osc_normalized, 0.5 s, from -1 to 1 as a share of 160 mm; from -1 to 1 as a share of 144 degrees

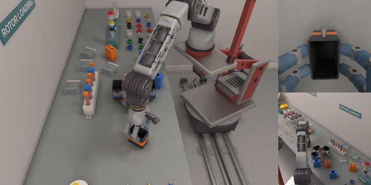R 911 378 71, 0 0 -100, 88 47 0, 44, tips 18 -30 146, 18 30 147, -18 30 147, -18 -30 147. Base. Camera 1157 858 785, -34 -65 -68, -89 46 0

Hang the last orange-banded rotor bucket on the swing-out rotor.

[0.000, 0.000, 0.194, 0.000, 0.000, 0.000, 0.58, 0.000, 0.049, -0.020, 0.000, -0.068, -0.032, 0.000, -0.068, -0.032, 0.000, 0.065, -0.028, 0.000, 0.000, 0.000]
